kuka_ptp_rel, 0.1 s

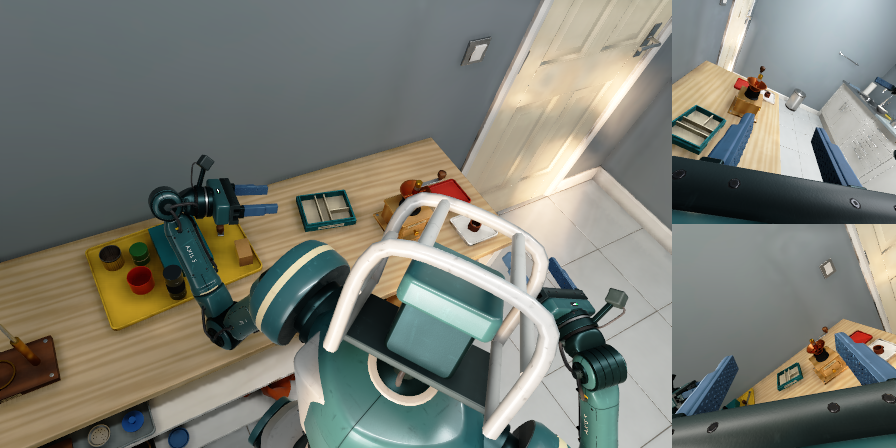R joints 33 31 -17 142 -121 59 31, 399 -46 437, 55 84 -7, 77 -53 -36, 110. L joints -9 20 94 122 -66 112 -22, 200 456 331, 86 -48 -19, -42 -86 28, 66. Torso joints 451. Base. Camera -256 -33 1129, 51 34 -79, 67 -73 12

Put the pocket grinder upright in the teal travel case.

L: PTP_REL {A1 -0.96, A2 -2.14, A3 2.58, A4 -1.00, A5 -1.90, A6 1.08, A7 -3.73}
